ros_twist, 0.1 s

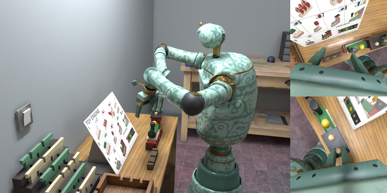R 383 5 159, 12 26 -96, 92 -40 0, 16. L 447 234 241, 22 -18 -96, -63 -78 0, 80. Base. Camera 353 1618 843, 6 -93 -35, -100 -7 1

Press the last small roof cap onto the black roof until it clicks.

right_twist: {linear: {x: -0.001, y: -0.002, z: -0.009}, angular: {x: 0.00, y: 0.00, z: 0.00}}
right_gripper: {position: 0.000}
left_twist: {linear: {x: 0.000, y: 0.000, z: 0.000}, angular: {x: 0.00, y: 0.00, z: 0.00}}
left_gripper: {position: 0.080}
cmd_vel: {linear: {x: 0.000, y: 0.000}, angular: {z: 0.00}}
